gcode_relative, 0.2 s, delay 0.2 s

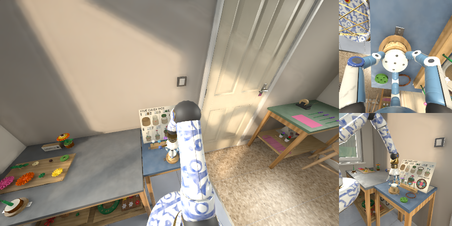R 482 -103 69, 1 -1 -100, 89 -46 1, 52, tips 0 -35 146, 29 16 146, -30 17 146. Base. Camera 20 117 811, 74 -32 -59, -39 -92 0

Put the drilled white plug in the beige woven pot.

G91 G1 X0.0 Y0.0 Z0.0 A0.0 B0.0 C0.0 S54.5
M100 (thumb) 0.0 -12.7 3.5
M100 (index) 14.5 9.0 4.5
M100 (middle) -14.6 8.8 4.1
